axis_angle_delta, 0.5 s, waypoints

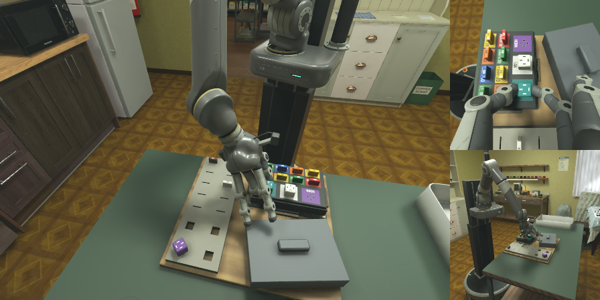R 506 161 87, -18 51 -84, 96 29 -2, 21, tips 0 -25 176, 30 106 172, 0 20 177, -30 120 161. Base. Camera 898 282 580, -61 -41 -68, -54 84 -1

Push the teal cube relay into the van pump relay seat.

position: 0.0 -0.1 0.3; rotation: 0.08 0.89 -0.46 0.1; gripper: 2.4; thumb: 0.0 -0.3 0.0; index: 0.0 0.1 0.0; middle: 0.0 0.2 0.0; ring: 0.0 0.0 0.0
base: 0.0 0.0 0.0
